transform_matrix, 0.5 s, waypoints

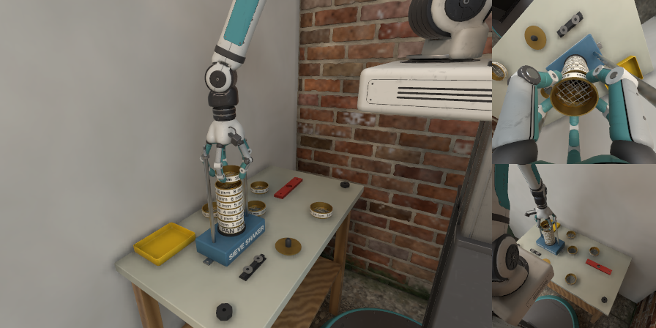R 490 225 242, -1 -1 -100, 100 1 -1, 73, tips 0 -44 146, 42 -13 146, 26 36 146, -26 36 146, -42 -14 146. Base. Camera 20 763 543, 56 -74 -37, -81 -59 -4
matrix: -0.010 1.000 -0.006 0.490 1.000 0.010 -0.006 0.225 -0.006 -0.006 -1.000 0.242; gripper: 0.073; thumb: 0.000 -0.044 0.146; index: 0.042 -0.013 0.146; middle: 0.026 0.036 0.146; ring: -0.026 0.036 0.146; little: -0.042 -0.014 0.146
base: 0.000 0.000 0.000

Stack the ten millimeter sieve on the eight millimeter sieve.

matrix: 0.005 1.000 -0.004 0.495 1.000 -0.005 -0.006 0.226 -0.006 -0.004 -1.000 0.221; gripper: 0.075; thumb: 0.000 -0.046 0.146; index: 0.043 -0.014 0.146; middle: 0.026 0.037 0.146; ring: -0.028 0.037 0.146; little: -0.044 -0.014 0.147
